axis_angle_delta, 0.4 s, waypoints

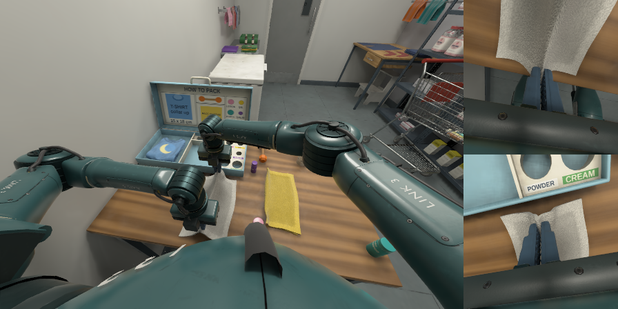R 491 121 82, 7 -1 -100, -1 -100 1, 4. L 273 127 82, 0 1 -100, 0 -100 -1, 4. Base. Head 8 45. Camera 110 11 555, 70 10 -71, 14 -99 0

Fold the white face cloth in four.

right position: 0.1 -1.9 4.0; rotation: -0.64 0.77 0.01 0.1; gripper: 0.0
left position: 0.0 -2.0 4.0; rotation: 0.23 0.97 -0.09 0.2; gripper: 0.0
base: 0.0 0.0 0.0
head: 0.1 0.0
